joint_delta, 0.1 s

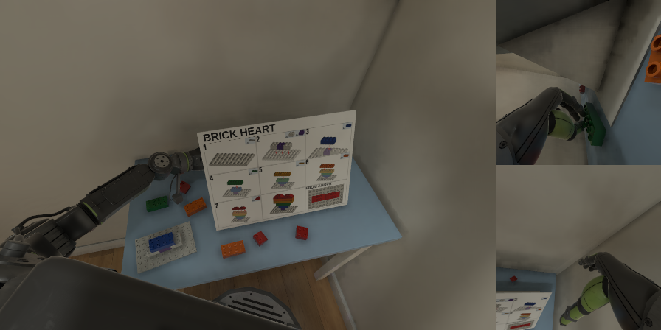R joints 109 17 -59 64 -117 104 -141, 585 -110 550, -1 0 -100, 100 0 -1, 96, tips 15 -12 123, 21 106 124, 4 106 125, -13 107 122, -28 104 102. L joints 13 44 -31 86 107 -25 -113, 533 229 36, 71 -9 -70, -19 93 -31, 4, tips 14 -38 124, 24 -57 125, 6 -56 125, -10 -40 66, -22 -39 60. Torso joints 471. Base. Camera 95 19 651, 58 15 -80, 25 -97 0

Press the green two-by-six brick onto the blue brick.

R500499500499500500500500 L461514540507531478463503t504503501i499501500m500500500r500500500l500500500 B500500500
